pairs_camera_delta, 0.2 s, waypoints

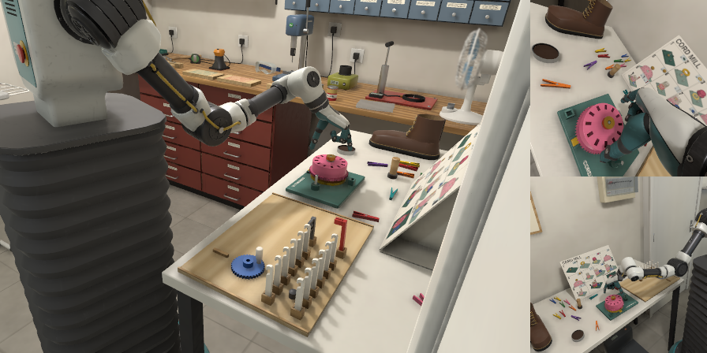R 202 -91 1133, -6 89 45, 100 4 5, 72, tips 15 -13 123, 15 106 123, 7 43 75, -10 40 66, -21 39 59. Base. Camera 535, 5 -89 -45

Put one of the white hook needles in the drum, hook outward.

position x=-4 y=+13 z=-30 rotation rx=+0.2 ry=-0.2 rz=+0.1 grip=-28 thumb thumb_x=+0 thumb_y=+20 thumb_z=+1 index index_x=+0 index_y=-23 index_z=+2 middle middle_x=+0 middle_y=+0 middle_z=+0 ring ring_x=+0 ring_y=+0 ring_z=+0 little little_x=+1 little_y=+0 little_z=+0 | base forward=+0 left=+0 turn_left=+0.1
